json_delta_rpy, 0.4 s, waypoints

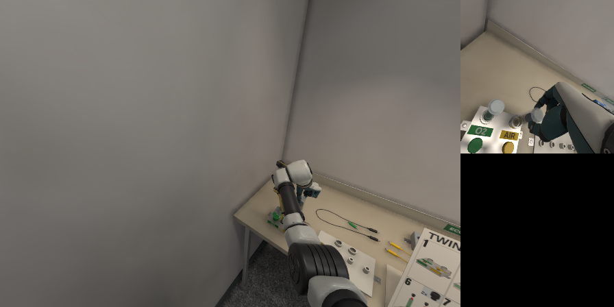R 686 -232 171, -1 1 -100, 67 -74 -2, 13, tips 14 27 124, 15 65 125, 7 45 63, -10 43 56, -22 42 51. Base. Camera 84 10 719, 86 12 -49, 14 -99 0

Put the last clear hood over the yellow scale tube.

{"arm": {"position": {"x": 0.1, "y": 0.5, "z": -7.2}, "grip": 0.00, "thumb": {"thumb_x": 3.0, "thumb_y": 16.0, "thumb_z": -4.0}, "index": {"index_x": 2.8, "index_y": -15.6, "index_z": -4.9}, "middle": {"middle_x": 0.0, "middle_y": -0.4, "middle_z": 0.2}, "ring": {"ring_x": -0.1, "ring_y": 0.2, "ring_z": -0.1}, "little": {"little_x": 0.7, "little_y": 0.2, "little_z": 0.7}}, "base": {"forward": 0.0, "left": 0.1, "turn_left": 0.0}}
